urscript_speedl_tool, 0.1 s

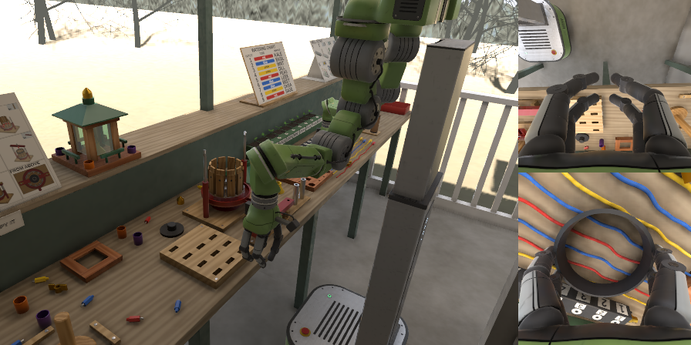R 378 757 1797, 0 100 0, -5 0 -100, 126, tips 19 -74 146, 18 72 147, -18 73 147, -18 -73 146. L 30 576 708, 0 100 0, -59 0 -81, 16, tips 18 16 146, 18 -16 147, -18 -15 147, -18 16 146. Base. Camera 785, 2 44 90, 100 -5 0

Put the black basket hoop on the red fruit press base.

speedl(in_tool([-0.001, 0.002, -0.168, 0.00, 0.00, 0.00]), a=5) # right
rq_move(21) # right
set_thumb([0.000, 0.000, 0.000]) # right
set_index([0.000, 0.000, 0.000]) # right
set_middle([0.000, 0.000, 0.000]) # right
set_ring([0.000, 0.000, 0.000]) # right
speedl(in_tool([0.000, -0.004, -0.002, 0.00, 0.00, 0.00]), a=5) # left
rq_move(223) # left
set_thumb([0.000, 0.000, 0.000]) # left
set_index([0.000, 0.000, 0.000]) # left
set_middle([0.000, 0.000, 0.000]) # left
set_ring([0.000, 0.000, 0.000]) # left
set_base([0.000, 0.000, 0.00])
